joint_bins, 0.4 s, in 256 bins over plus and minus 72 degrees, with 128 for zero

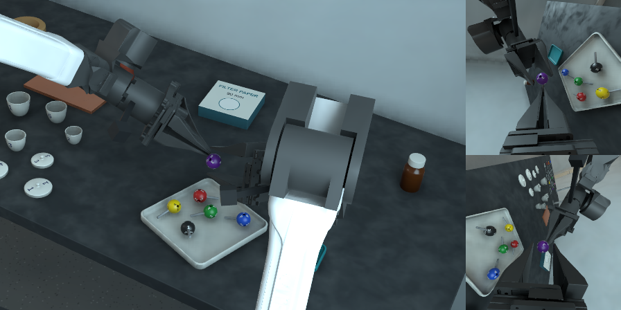R joints 5 29 123 -31 37 84, 479 -101 129, 44 84 -30, 43 10 90, 38. L joints 25 47 79 5 42 74, 499 -72 129, 14 -89 -44, -36 37 -86, 3. Camera -386 -380 852, 76 22 -61, 34 -94 8

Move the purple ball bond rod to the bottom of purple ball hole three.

128 128 128 128 128 128 58 128 128 128 128 128 128 0
